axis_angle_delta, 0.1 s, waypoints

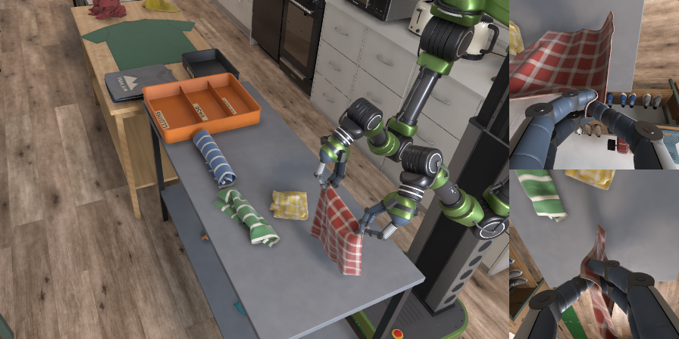R 546 -75 252, 15 17 -97, -99 10 -14, 0, tips 0 -3 145, 12 2 146, -12 5 147. L 544 119 251, 50 -23 -83, 25 96 -11, 0, tips 0 1 140, 12 -7 145, -12 -4 144. Base. Camera 1160 633 1083, -35 -67 -65, -91 42 5

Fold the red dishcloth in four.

right position: -0.6 0.4 -2.5; rotation: -0.02 0.99 -0.10 0.7; gripper: 0.0; thumb: 0.0 2.9 -2.0; index: 0.0 -2.3 -1.4; middle: 0.0 -2.6 -1.5
left position: -0.5 0.4 -2.4; rotation: 0.32 0.27 -0.91 0.9; thumb: 0.0 -1.8 -1.1; index: 0.0 2.0 -1.1; middle: 0.0 1.6 -0.9
base: 0.0 0.0 0.0
